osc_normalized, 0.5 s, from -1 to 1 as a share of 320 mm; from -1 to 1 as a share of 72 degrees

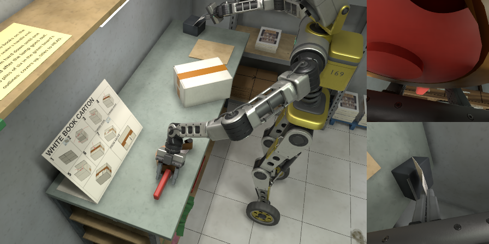R 658 -495 161, 75 -39 -53, 57 -3 82, 0. L 437 561 24, -2 64 -77, -100 -3 1, 59. Base. Camera 130 1109 1082, 26 -61 -75, -92 -39 0

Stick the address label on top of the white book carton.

[-0.069, 0.382, 0.131, 0.003, 0.002, 0.109, 1.00, 0.012, -0.222, 0.238, -0.094, -0.034, 0.067, 0.26, 0.000, 0.000, 0.000]
